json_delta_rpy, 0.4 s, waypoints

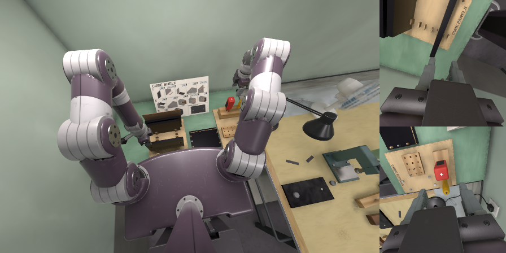R 507 -398 1138, 2 -1 -100, 100 0 2, 66. L 294 175 1079, 0 1 -100, -98 -20 0, 32. Base. Camera 2 -12 1828, 41 -7 -91, -18 -98 0

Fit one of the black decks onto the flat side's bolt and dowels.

{"right": {"position": {"x": 0.6, "y": -0.6, "z": 0.8}, "rotation": {"roll": 0.2, "pitch": 0.3, "yaw": 0.0}}, "left": {"position": {"x": 20.4, "y": -82.4, "z": -65.2}, "rotation": {"roll": -0.5, "pitch": -0.6, "yaw": -11.6}}, "base": {"forward": 0.2, "left": 0.1, "turn_left": 0.0}}
